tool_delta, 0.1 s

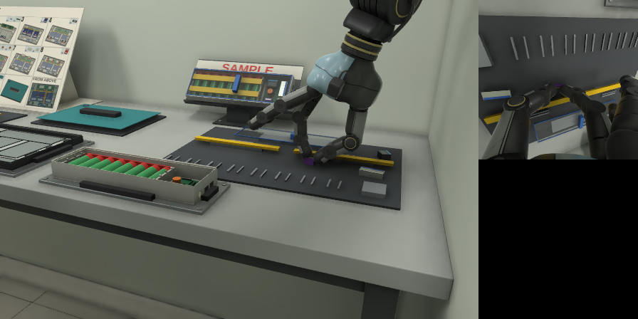R 140 233 697, -28 95 14, -84 -31 44, 4, tips 0 -14 176, 30 114 165, 0 12 179, -30 113 166. Base. Camera 269, 1 34 94, 100 -2 0

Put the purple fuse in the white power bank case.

R511510492501500499496t500502499i500498501m500495498r500500500 B500500500
